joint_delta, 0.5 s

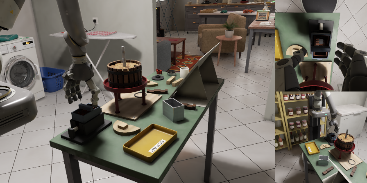R joints 28 30 39 130 -45 35 -63, 457 56 1058, 0 2 -100, -6 100 2, 95, tips 0 -60 176, 30 58 178, 0 58 178, -30 58 178. Torso joints 953. Base. Camera -202 -735 1495, 74 55 -38, 58 -81 -4

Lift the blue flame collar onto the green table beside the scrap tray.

R459558450491438451570490t500505500i500494500m500494500r500494500 T499 B500500500
